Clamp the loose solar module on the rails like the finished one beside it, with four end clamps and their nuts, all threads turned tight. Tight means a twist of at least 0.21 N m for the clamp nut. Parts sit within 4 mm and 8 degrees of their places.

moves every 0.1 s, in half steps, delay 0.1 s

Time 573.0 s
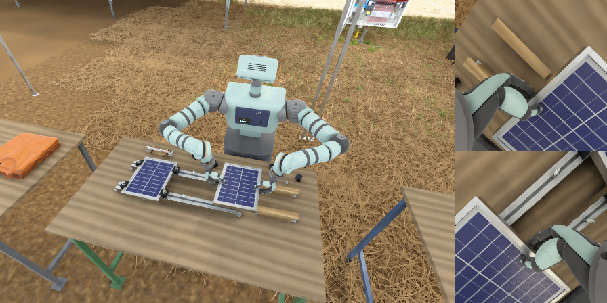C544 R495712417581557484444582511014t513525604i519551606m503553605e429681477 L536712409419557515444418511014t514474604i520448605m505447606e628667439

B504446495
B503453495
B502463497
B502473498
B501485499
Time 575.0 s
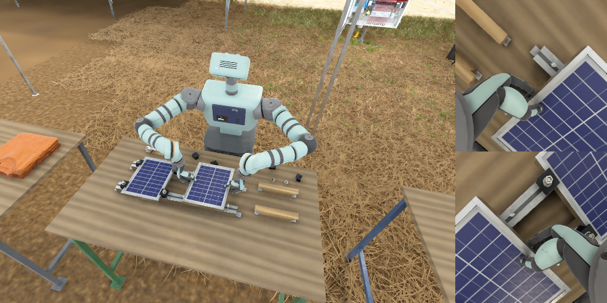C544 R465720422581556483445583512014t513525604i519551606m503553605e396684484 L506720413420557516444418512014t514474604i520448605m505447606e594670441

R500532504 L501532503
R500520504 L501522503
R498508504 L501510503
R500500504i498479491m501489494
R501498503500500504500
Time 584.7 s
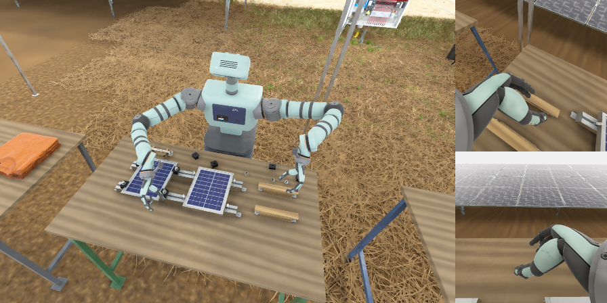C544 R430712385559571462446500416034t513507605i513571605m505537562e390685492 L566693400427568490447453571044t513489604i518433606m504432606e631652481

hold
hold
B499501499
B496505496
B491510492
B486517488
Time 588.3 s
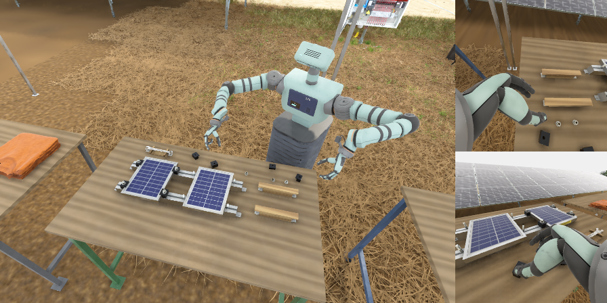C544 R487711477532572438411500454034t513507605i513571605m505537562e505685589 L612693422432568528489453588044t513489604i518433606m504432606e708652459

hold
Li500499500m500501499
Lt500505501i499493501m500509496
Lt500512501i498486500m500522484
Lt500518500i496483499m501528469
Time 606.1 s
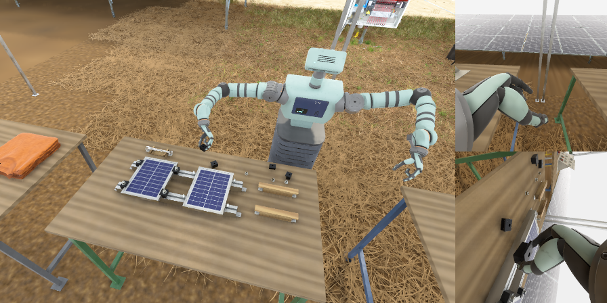C544 R475713476462572442584501446019t513516604i512559605m505537554e497683579 L701692417431571486479499598034t513493605i513429605m505464563e754648513

R592496457498448499500e494518440
R593498455500448500500e496514432
R591498454501448498500e499518422
R592498452501448498500e504518418
R592498452498450499500
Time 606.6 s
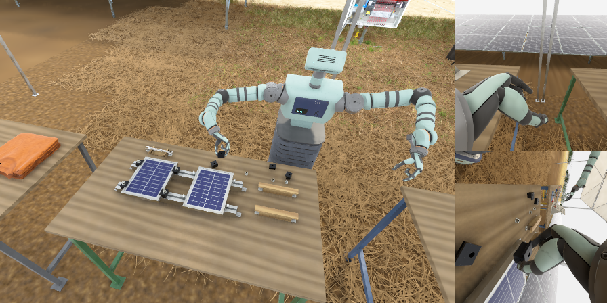C544 R500713463493572431600500490019t513516604i512559605m505538553e496686563 L701692417431571486479499598034t513493605i513429605m505464563e754648514

R592496452498450499500
R591496454500450500500
R587496454500452500500
R580496457500456500500
R562496470500466500500
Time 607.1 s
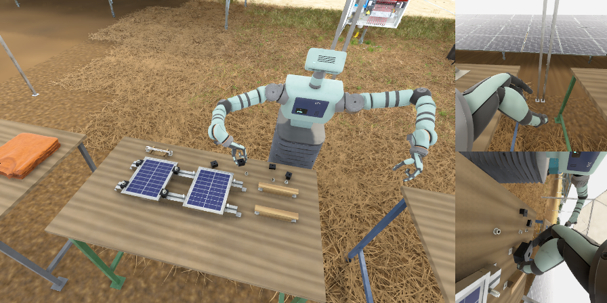C544 R526713449526572436593500537019t513516604i512559605m505538553e500689538 L701692417431571486479499598034t513493605i513429605m505464563e754648514

R539496483500478500500
R517496493
R504498500
hold
hold
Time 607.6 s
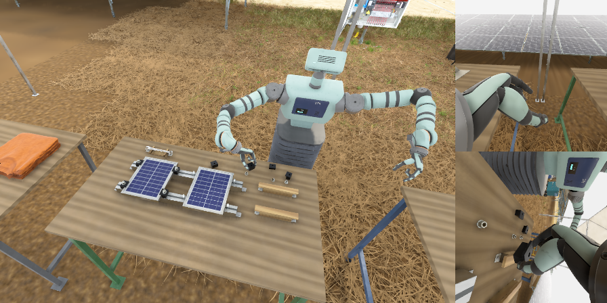C544 R536713444537572442585500553019t513516604i512559605m505538553e504688527 L701692417431571486479499598034t513493605i513429605m505464563e754647514

hold
hold
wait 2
R498496504
hold
hold
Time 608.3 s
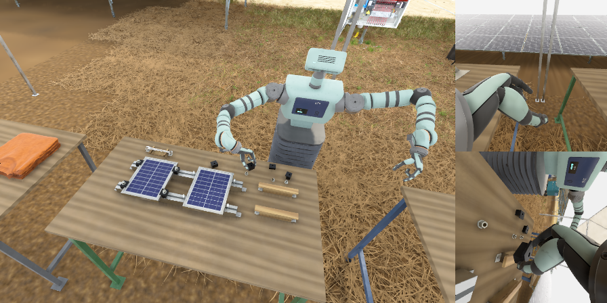C544 R536713444537572441585500553019t513516604i512559605m505538553e504689527 L701692417431571486479499598034t513493605i513429605m505464563e754648514

hold
B499498501
B498493506
B496486512
B494479518
B491472523
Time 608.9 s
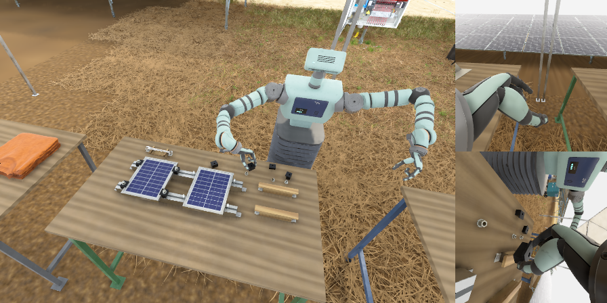C544 R536713444537572442584500555019t513516604i512559605m505538553e502688527 L702693420431571485478499597034t513493605i513429605m505464563e753647518

B490465529
B488458535
B487453540
B485448543
Rt500520495 B484443547
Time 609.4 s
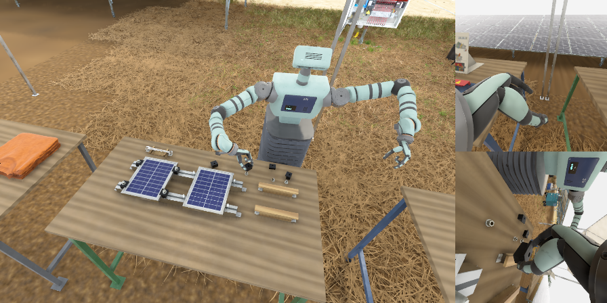C544 R532713443544572447577500564019t513516604i512559605m505538553e489688521 L699692439434571477466499594034t513493605i513429605m505464563e739647542

B484439551
B483436553
B482434555
B482432556
B483431557
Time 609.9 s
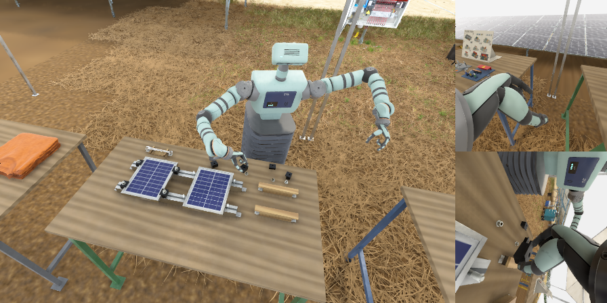C544 R526713440555572458561500579019t511516604i512559605m505538553e465688505 L690692472440571463447499585034t513493605i513429605m505464563e703648585

B482432556
B482433556
B483434555
B484437552
B484440549
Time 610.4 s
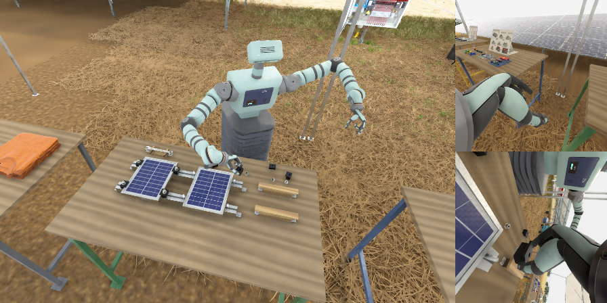C544 R520713436563572470543500590019t511516604i512559605m505538553e448688487 L674692502450571451430499571034t513493605i513429605m505464563e663648614

B485444546
B486449543
B487455538
B489461533
B491467527
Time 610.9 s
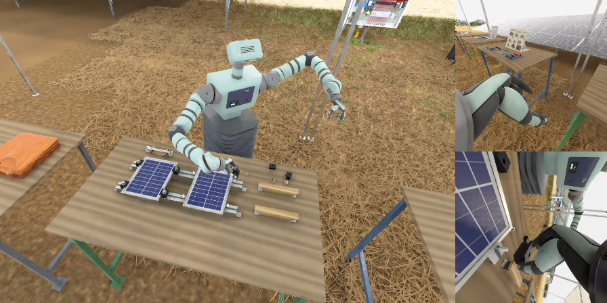C544 R516713432566572480529500596019t511516604i512559605m505538553e439688474 L658692521458571444420499560034t513493605i513429605m505464563e636648628

B492474522
B494481516
B496488510
hold
hold
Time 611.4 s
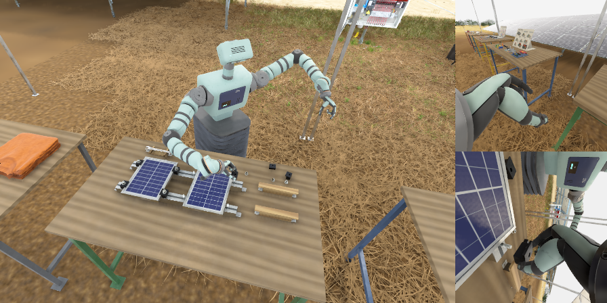C544 R515713430568572485521500598019t511516604i512559605m505538553e434688466 L650692529462571441416499554034t513493605i513429605m505464563e619648635

hold
hold
hold
hold
R496500503
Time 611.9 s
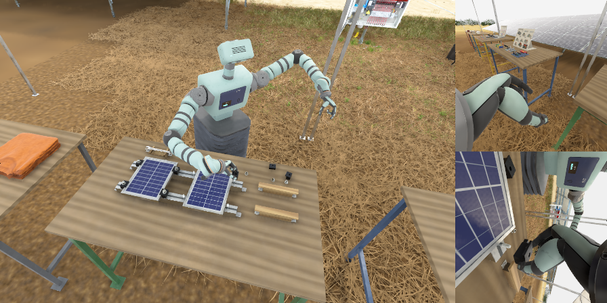C544 R516713430568572485521500598019t511516604i512559605m505538553e434688466 L651692529462571441416499554034t513493605i513429605m505464563e619648635

R498504504
R497510505
R494512506
R494510506
R495506504t502520495
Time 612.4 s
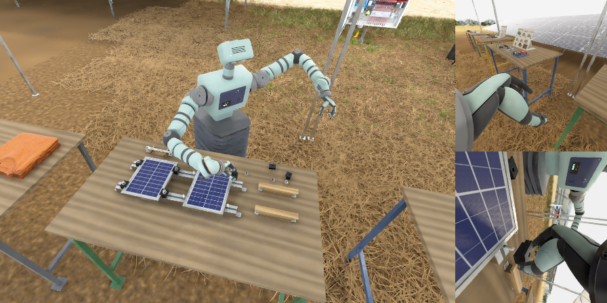C544 R515715431568572485521500598019t511516604i512559605m505538553e433690466 L650692529462571441416499554034t513493605i513429605m505464563e619648635

hold
hold
hold
R499498502
R499500502
R499502502502498501500
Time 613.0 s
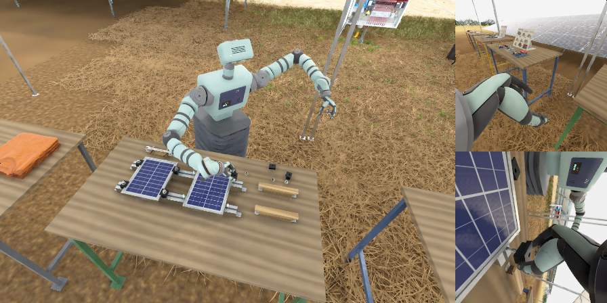C544 R515717431568572485521500598019t512516604i512559605m505538553e433690466 L650692529462571441416499554034t513493605i513429605m505464563e619648635

R500504504
R500506504
R499506502499500502500
R497506501
R497508501
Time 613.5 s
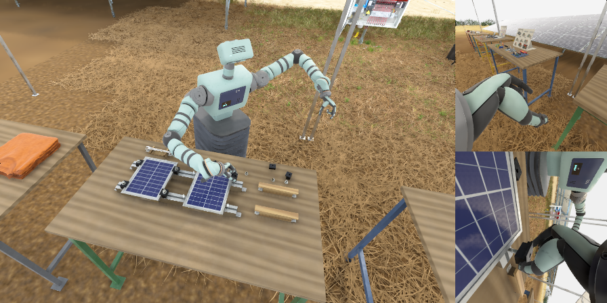C544 R515718431567573486520500598019t510516604i512559605m505538553e434691466 L650692529462571441416499554034t513493605i513429605m505464563e619648635

R497510501t505519496
R498510499
hold
hold
hold
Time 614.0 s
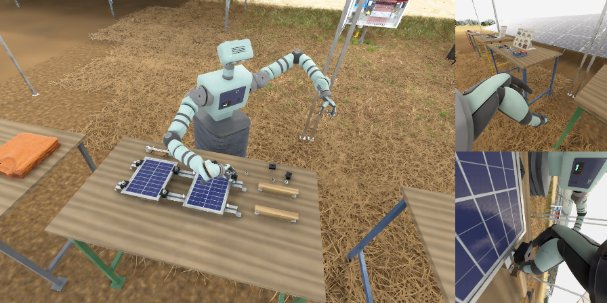C544 R515721431567573486521500598020t513516604i512559605m505538553e434691466 L650692529462571441416499554034t513493605i513429605m505464563e619648635

hold
R498500504497502496500
R498502504495502493500
R497504505493502492500
R497506505491502491500
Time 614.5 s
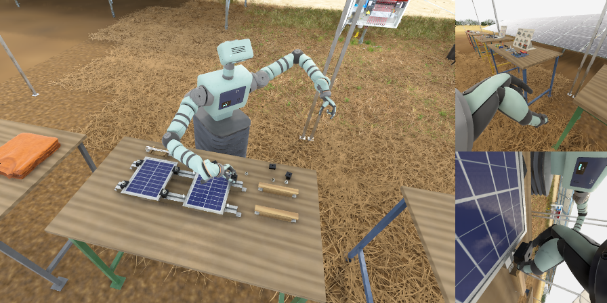C544 R515721431569570484522502598020t513516605i512558605m505538553e433692467 L650692529462571441416499554034t513493605i513429605m505464563e619648635

R498506504
R499506502
R499504502
R498502504
R498500504
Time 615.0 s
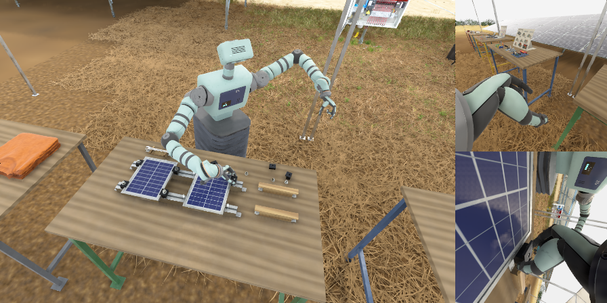C544 R515723431571568481522504597020t513515605i512558605m505538553e431695469 L650692529462571441416499554034t513493605i513429605m505464563e619648635

hold
hold
hold
R499500502503500504500
R499504502506498506500
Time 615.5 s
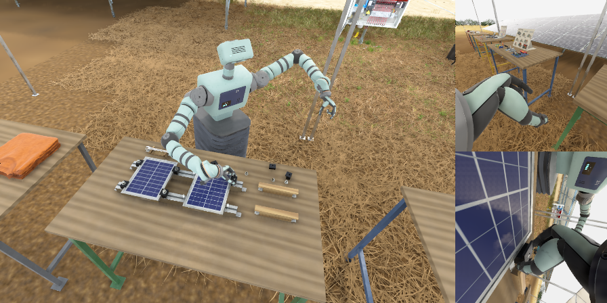C544 R515724431571568481522504597020t513515605i512558605m505538553e431695469 L650692529462571441416499554034t513493605i513429605m505464563e619648635

R500508500507498508500
R500508500507498508500t501521495i503482495
R499508502
R499506502
hold
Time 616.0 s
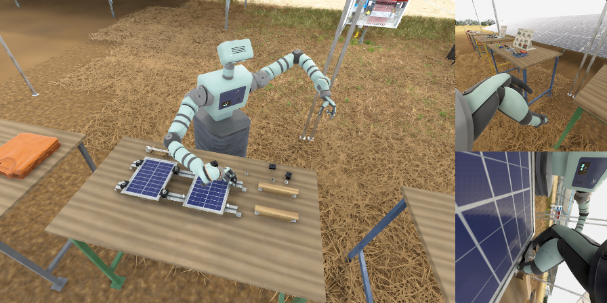C544 R515726431567573486521500598020t511515604i512558605m505538553e434694467 L650692529462571441416499554034t513493605i513429605m505464563e619648635

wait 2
Rt502516497i502486497
Rt501505499i501495499
Rt500499500i500501500
Rt500499500i500501500
Rt500498500i500502500
Rt500498500i500502500
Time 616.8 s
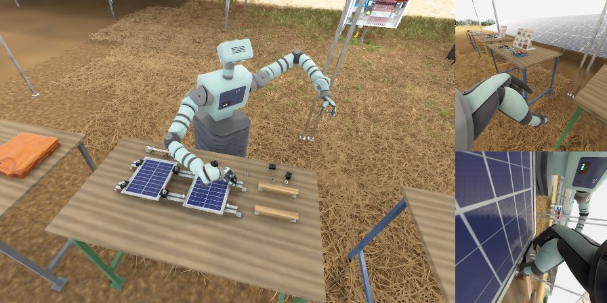C544 R515727431567573486521500598023t511513604i512560605m505538553e434694467 L650692529462571441416499554034t513493605i513429605m505464563e619648635

Rt500495500i500507500m500500501
Rt501492500i500510500m500499505
Rt502495500m500500505
Ri501505500m500500505
Rt501500500m500500505
